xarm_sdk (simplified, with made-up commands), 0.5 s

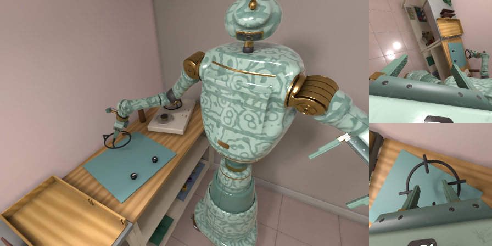R 369 -614 145, 36 -33 -87, -68 -73 0, 55. L 260 368 463, 53 -52 -67, -31 -85 41, 110. Base. Camera 686 335 842, -56 -59 -58, -70 71 -6
right.set_servo_cartesian([369.0, -614.3, 144.7, -179.7, -29.3, -43.3])
right.set_gripper_position(425)
left.set_servo_cartesian([260.0, 368.3, 462.9, 148.4, -37.7, 0.5])
left.set_gripper_position(850)
base.move(0.0, 0.0, 0.0)

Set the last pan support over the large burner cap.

right.set_servo_cartesian([246.2, -614.2, 144.1, -179.9, -29.1, -64.1])
right.set_gripper_position(448)
left.set_servo_cartesian([259.9, 368.7, 462.7, 148.4, -37.8, 0.5])
